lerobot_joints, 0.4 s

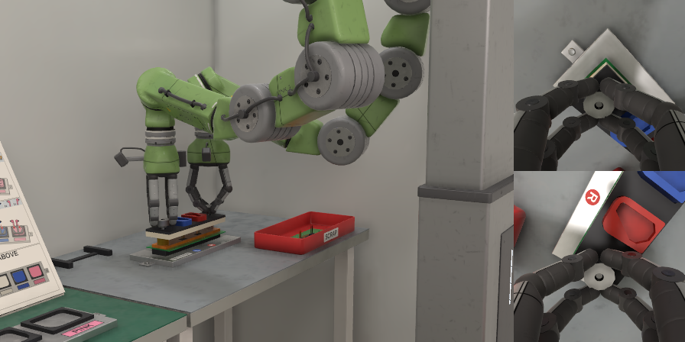R joints -16 8 18 90 113 155 97, 485 -80 83, 0 0 -100, 84 55 0, 2, tips 19 -8 146, 18 9 146, -18 8 146, -18 -7 146. L joints -16 -16 72 45 136 126 -75, 485 80 84, 0 -1 -100, 69 -72 0, 0, tips 19 8 146, 18 -9 146, -18 -8 146, -18 8 146. Torso joints 751. Base. Camera -468 1256 407, 52 -84 -15, -85 -53 0
{"right_j1.pos": -16.5, "right_j2.pos": 7.7, "right_j3.pos": 18.1, "right_j4.pos": 90.0, "right_j5.pos": 113.4, "right_j6.pos": 155.3, "right_j7.pos": 96.6, "right_grip.pos": 1, "right_thumb_x.pos": 18.6, "right_thumb_y.pos": -8.4, "right_thumb_z.pos": 146.0, "right_index_x.pos": 18.4, "right_index_y.pos": 9.2, "right_index_z.pos": 145.5, "right_middle_x.pos": -18.4, "right_middle_y.pos": 8.1, "right_middle_z.pos": 146.1, "right_ring_x.pos": -18.4, "right_ring_y.pos": -7.0, "right_ring_z.pos": 145.7, "left_j1.pos": -16.1, "left_j2.pos": -16.1, "left_j3.pos": 72.5, "left_j4.pos": 44.8, "left_j5.pos": 135.7, "left_j6.pos": 126.2, "left_j7.pos": -74.6, "left_grip.pos": 0, "left_thumb_x.pos": 18.7, "left_thumb_y.pos": 7.6, "left_thumb_z.pos": 146.1, "left_index_x.pos": 18.4, "left_index_y.pos": -8.7, "left_index_z.pos": 146.3, "left_middle_x.pos": -18.4, "left_middle_y.pos": -8.0, "left_middle_z.pos": 146.5, "left_ring_x.pos": -18.4, "left_ring_y.pos": 7.9, "left_ring_z.pos": 145.9, "t1.pos": 751.2, "forward.pos": 0.0, "left.pos": 0.0, "turn_left.pos": 0.0}

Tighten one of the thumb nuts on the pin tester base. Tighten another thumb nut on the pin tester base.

{"right_j1.pos": -16.5, "right_j2.pos": 12.7, "right_j3.pos": 8.4, "right_j4.pos": 95.7, "right_j5.pos": 109.9, "right_j6.pos": 159.1, "right_j7.pos": 149.4, "right_grip.pos": 3, "right_thumb_x.pos": 18.9, "right_thumb_y.pos": -10.0, "right_thumb_z.pos": 146.1, "right_index_x.pos": 18.4, "right_index_y.pos": 11.4, "right_index_z.pos": 145.7, "right_middle_x.pos": -18.4, "right_middle_y.pos": 9.3, "right_middle_z.pos": 146.2, "right_ring_x.pos": -18.4, "right_ring_y.pos": -8.7, "right_ring_z.pos": 145.7, "left_j1.pos": -16.3, "left_j2.pos": -17.9, "left_j3.pos": 79.0, "left_j4.pos": 37.1, "left_j5.pos": 138.1, "left_j6.pos": 121.6, "left_j7.pos": -128.1, "left_grip.pos": 3, "left_thumb_x.pos": 18.8, "left_thumb_y.pos": 10.9, "left_thumb_z.pos": 146.2, "left_index_x.pos": 18.4, "left_index_y.pos": -10.6, "left_index_z.pos": 146.4, "left_middle_x.pos": -18.4, "left_middle_y.pos": -10.4, "left_middle_z.pos": 146.3, "left_ring_x.pos": -18.4, "left_ring_y.pos": 9.8, "left_ring_z.pos": 146.6, "t1.pos": 751.1, "forward.pos": 0.1, "left.pos": 0.0, "turn_left.pos": 0.0}
